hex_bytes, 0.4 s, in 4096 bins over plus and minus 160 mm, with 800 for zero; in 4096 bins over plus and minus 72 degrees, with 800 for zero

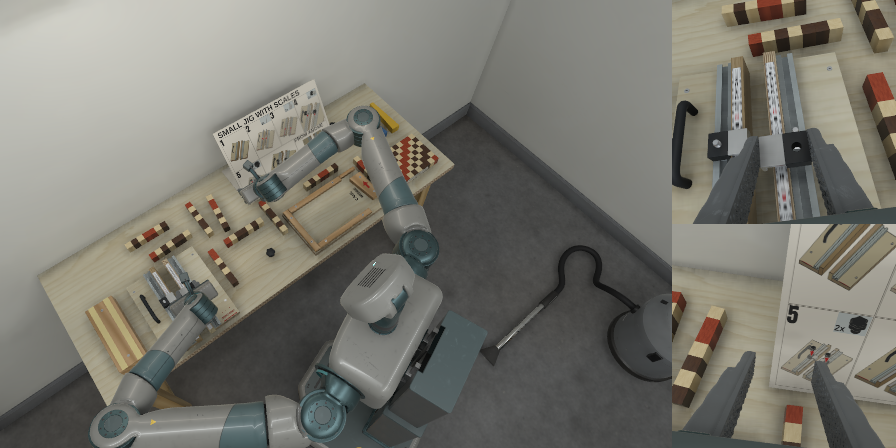R -267 1339 861, -41 77 50, 78 1 63, 56. L -435 1383 503, -41 77 50, 78 1 63, 46. Base. Camera 1472, 2 88 47, 100 -2 0

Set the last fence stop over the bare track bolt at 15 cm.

8008008008008008008F785F8159027FA8017E7B71800800800
